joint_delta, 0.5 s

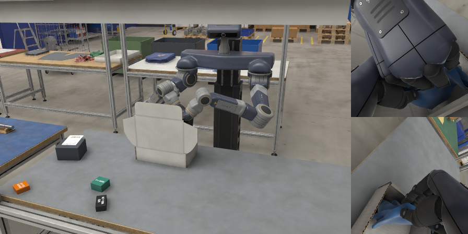R joints 40 61 -56 104 83 -92 -41, 443 -93 129, 18 -1 -98, 0 100 -1, 1, tips 15 33 125, 20 50 125, 3 49 126, -13 47 122, -27 49 109. L joints 7 76 -62 72 79 -76 -35, 520 -94 131, 17 1 -99, 0 100 1, 0, tips 16 -36 125, 22 -51 126, 3 -48 126, -13 -47 122, -27 -49 109. Torso joints 486. Base. Camera 1813 404 793, -86 -34 -37, -36 93 -3

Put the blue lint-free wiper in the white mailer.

R615410458490475494359499t501514496i499493497m501494497r500500500l500500500 L417466458423459589499500t501485495i498509496m501504498r500500500l500500500 T499 B500500500
